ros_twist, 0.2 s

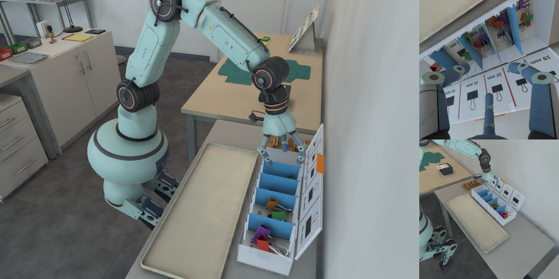R 503 -195 178, 27 -8 -96, 84 50 20, 78, tips 0 -47 147, 41 24 147, -41 24 147. Base. Camera 443 -885 714, -19 79 -59, 97 23 0

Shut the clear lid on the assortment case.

twist: {linear: {x: 0.003, y: -0.018, z: 0.016}, angular: {x: -0.04, y: -0.03, z: 0.16}}
gripper: {position: 0.078}
thumb: {thumb_x: 0.000, thumb_y: 0.000, thumb_z: 0.000}
index: {index_x: 0.000, index_y: 0.000, index_z: 0.000}
middle: {middle_x: 0.000, middle_y: 0.000, middle_z: 0.000}
cmd_vel: {linear: {x: 0.000, y: 0.000}, angular: {z: 0.00}}
